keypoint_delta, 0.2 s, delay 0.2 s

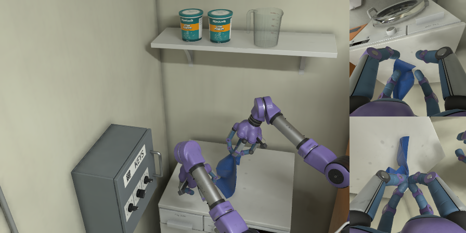R 220 1033 1382, -42 91 5, -86 -42 30, 6, tips 0 -14 176, 12 2 175, 1 11 174, -8 -2 172. L 50 1088 1211, 18 94 29, -95 24 -19, 60, tips 0 40 179, 40 0 179, 0 -40 179, -40 0 179. Camera 2087, -3 51 86, 100 6 0

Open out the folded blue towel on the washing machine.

R542542510518504492526513489t500510493i483498489m499484490r513502492 L500500500496501499504499501i501500500m500500500r500500500
